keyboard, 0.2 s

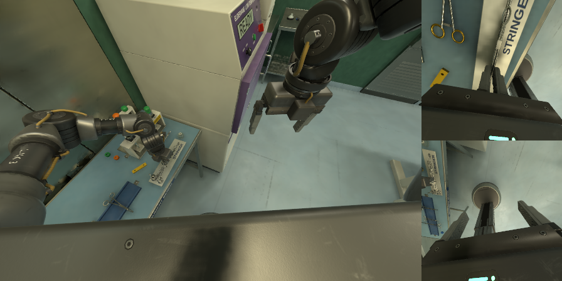R 168 286 229, 0 100 0, 100 0 6, 110. L -246 700 331, 0 100 0, 94 0 -34, 8. Camera 1623, 0 83 55, 100 0 0

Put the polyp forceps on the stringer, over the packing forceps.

L> f5 x8
